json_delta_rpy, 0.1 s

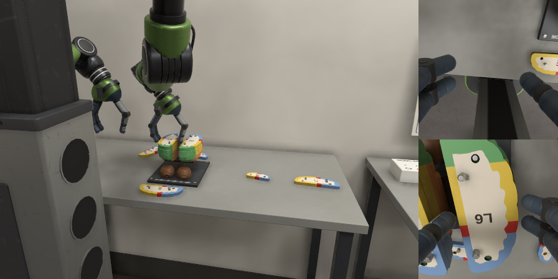R 478 -50 122, 1 2 -100, 0 100 2, 64, tips 0 -41 145, 12 39 147, -12 40 147. L 365 100 183, 0 0 -100, 0 -100 0, 62, tips 0 40 145, 12 -39 146, -12 -39 147. Base. Camera -474 -390 452, 93 19 -32, 20 -98 0

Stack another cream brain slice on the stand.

{"right": {"position": {"x": 0.0, "y": 0.1, "z": 1.3}, "grip": 0.52}}
